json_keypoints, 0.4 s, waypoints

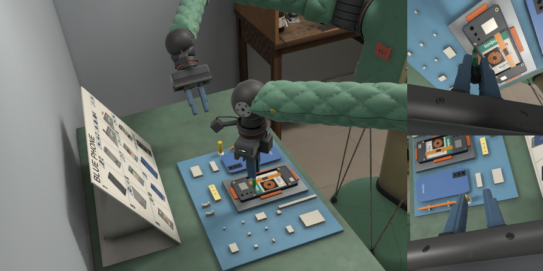R 765 -188 158, 19 68 -71, 96 -26 0, 24. L 785 81 117, 0 -1 -100, -88 -48 1, 12. Camera 1265 716 829, -39 -70 -60, -83 55 -10
{"right": {"points": [742.8, -269.7, 242.5, 744.0, -182.0, 157.6, 786.7, -193.7, 157.7]}, "left": {"points": [785.6, 82.0, 237.5, 771.1, 73.3, 117.6, 799.3, 88.9, 117.4]}}

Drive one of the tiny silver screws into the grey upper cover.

{"right": {"points": [742.7, -269.2, 243.6, 743.6, -182.5, 157.7, 786.3, -194.2, 157.8]}, "left": {"points": [785.8, 81.3, 235.7, 775.4, 84.6, 115.8, 794.2, 77.6, 115.7]}}
